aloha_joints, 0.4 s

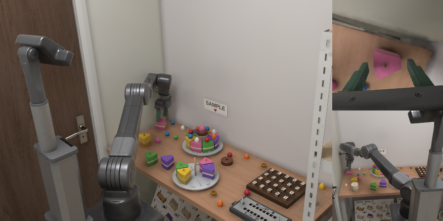R joints -40 77 15 9 85 -71, 676 479 69, -6 16 -99, 94 35 0, 70. Torso joints 493. Base. Camera -555 -1050 999, 58 70 -41, 75 -66 -7
[-0.698, 1.336, 0.263, 0.161, 1.484, -1.241, 0.64, 0.493, 0.000, 0.000, 0.000]

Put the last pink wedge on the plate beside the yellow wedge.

[-0.698, 1.361, 0.292, 0.162, 1.430, -1.249, 0.64, 0.493, 0.000, 0.000, 0.000]
